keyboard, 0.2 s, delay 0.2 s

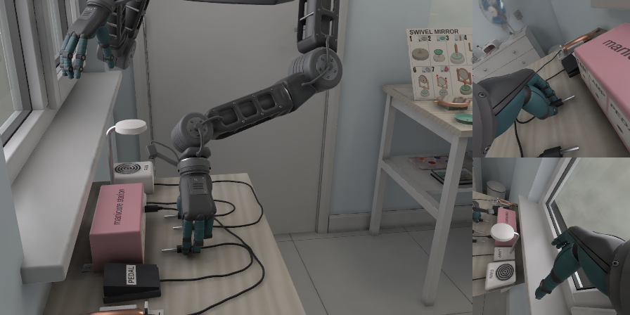R -330 245 1111, 0 100 0, -47 0 -88, 96, tips 15 -12 123, 21 106 124, 4 106 125, -13 107 122. L -90 525 802, -9 99 -5, -29 2 96, 8, tips 14 -35 124, 24 -59 126, 6 -57 125, -10 -40 63. Camera 539, 0 39 92, 100 -1 0

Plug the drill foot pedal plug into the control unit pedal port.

L> r14 w16 i4 j1 x8 ring 0 -1 -2
